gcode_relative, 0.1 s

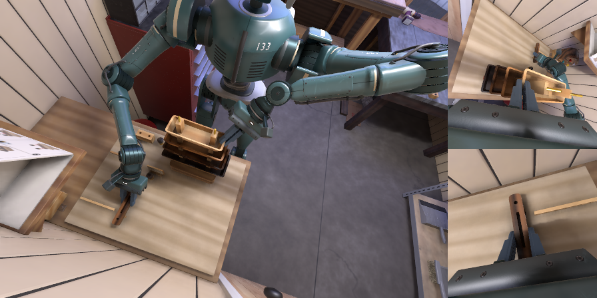R 621 -228 29, 58 -1 -82, -1 -100 0, 25. L 387 43 282, 49 -46 -74, -2 -85 52, 4. Base. Camera 682 63 828, -44 -2 -90, -30 95 12

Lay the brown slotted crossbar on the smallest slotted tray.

T1 G91 G1 X0.0 Y0.0 Z3.0 A0.0 B0.0 C0.0 S0.0
T2 G91 G1 X0.0 Y0.9 Z3.0 A0.0 B0.0 C0.0 S19.4
